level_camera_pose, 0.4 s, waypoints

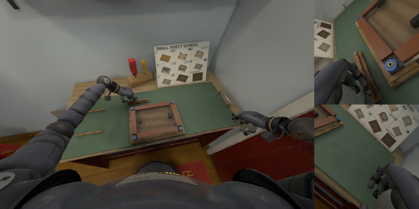R 406 498 213, 0 100 -1, -30 1 95, 17, tips 17 24 107, 17 70 108, 6 43 74, -10 40 66, -21 39 60. L -196 608 449, 0 100 0, -98 0 -19, 11, tips 17 -28 106, 18 -65 108, 6 -43 74, -10 -41 66, -21 -39 59. Base. Head 0 55. Camera 1456, 0 82 57, 100 0 0
R601624303500600499470501595017t500500500i500500500m500500500r500500500l500500500 L451652362500600500402500481011t500500500i500500500m500500500r500500500l500500500 B500500500 E500500

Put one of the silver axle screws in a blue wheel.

R601625303500600499470501595017t500499500r500500499 L451652362500600500402500482007t500498500i500503500r500501500l501499500
